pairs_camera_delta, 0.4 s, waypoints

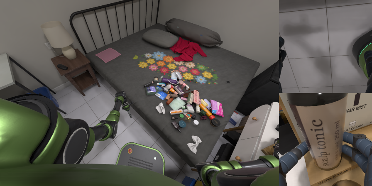R 893 310 538, 95 21 24, -4 82 -56, 50, tips 0 -34 145, 12 33 147, -12 33 147. L -128 192 1027, 1 53 85, 53 71 -45, 126, tips 0 75 145, 12 -74 147, -12 -74 147. Base. Camera 947, 0 -57 -82

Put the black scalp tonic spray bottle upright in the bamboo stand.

R: position x=-57 y=-26 z=-12 rotation rx=-0.8 ry=-2.8 rz=-1.4 grip=+25 thumb thumb_x=+0 thumb_y=-15 thumb_z=+0 index index_x=+0 index_y=+15 index_z=+0 middle middle_x=+0 middle_y=+15 middle_z=+0 | L: position x=+0 y=+0 z=+0 rotation rx=+0.0 ry=+0.1 rz=+0.0 | base forward=+0 left=+0 turn_left=+0.0
